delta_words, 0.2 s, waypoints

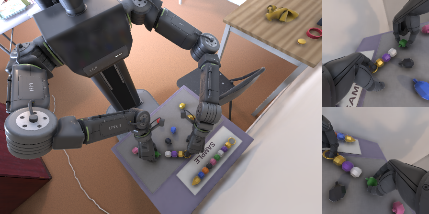R -85 693 128, 17 99 0, 1 0 -100, 12, tips 13 20 105, 13 54 106, 5 36 62, -8 34 55, -18 33 50. L 48 693 158, -23 97 10, 18 -5 98, 27, tips 13 -12 105, 12 -66 106, 5 -37 62, -9 -34 55, -18 -33 50. Base. Camera 711, -8 89 45, 100 9 0

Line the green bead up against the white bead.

R right 1 up 17 near 1 close 12t500505499i501493498m500500500r500500500l500500499 L right 0 tipaway 0 open 1t500500500m500500500r500499500l500500500 B500500500
